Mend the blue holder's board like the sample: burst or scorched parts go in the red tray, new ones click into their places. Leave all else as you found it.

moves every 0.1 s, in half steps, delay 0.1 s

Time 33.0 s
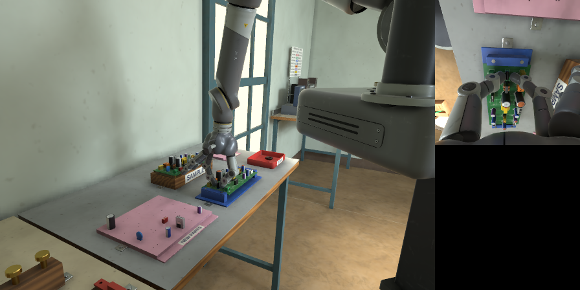C516 R505596474495600503414495550008t500485676i530624657m500516678r470624657e529438435

Rt500501500m500499500
Rt500509496i500497503m500486494r500497503
Rt500517491i500493506m500473487r500493506
Rt500523487m500466481r500493506
Ri500492506m500469482r500492506
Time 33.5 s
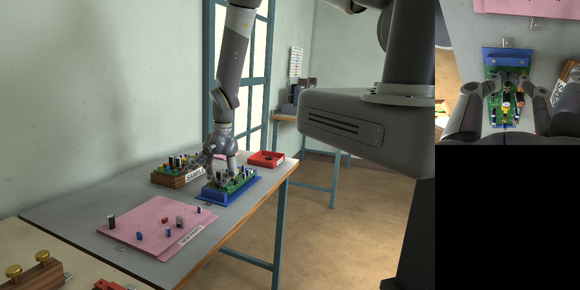C516 R505596474495600503414495550001t500487676i530622659m500511677r470622659e529438435

Rt500522488i500492506m500468482r500492506
Rt500522489i500492506r500492506
Ri500492505r500492505
R500498500i500492505r500492505
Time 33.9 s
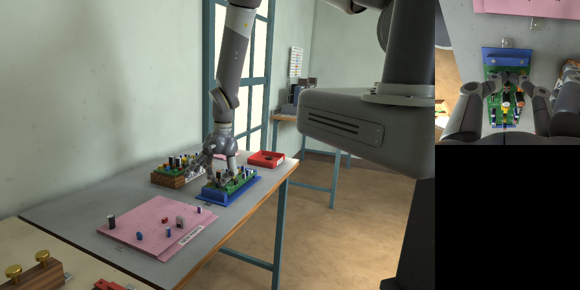C516 R505596474495600503414495550000t500489675i530612667m500511676r470612667e529438435

R500494500i500492505r500492505
R500486500i500492505r500492505
R500472500
R501458503e506470480
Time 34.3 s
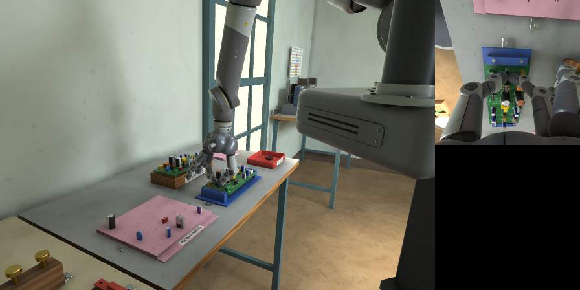C516 R505595474495600503414495550000t500489675i530604672m500511676r470604672e529436435

R510446519502502501500e514464482
R522442543502504501500e528466494
R541464576501510503500e540488523
R553490601502514505500e544512546
